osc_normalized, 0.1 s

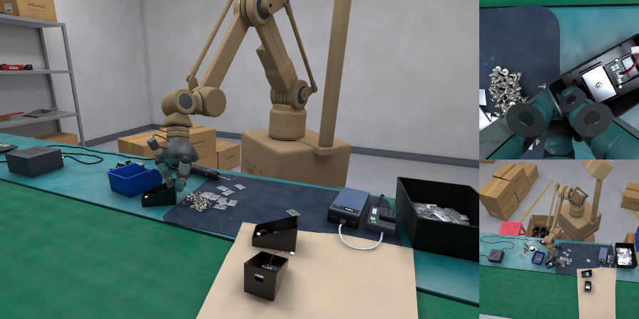R 548 309 47, 14 41 -90, 29 -89 -36, 0, tips 0 -9 119, 11 6 120, -8 4 119. Camera 656 980 342, -37 -87 -32, -92 38 2

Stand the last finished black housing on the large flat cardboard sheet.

[-0.001, -0.002, 0.041, 0.000, 0.000, 0.000, 1.00, 0.000, 0.005, -0.006, 0.000, 0.000, 0.000, 0.009, -0.001, -0.007]
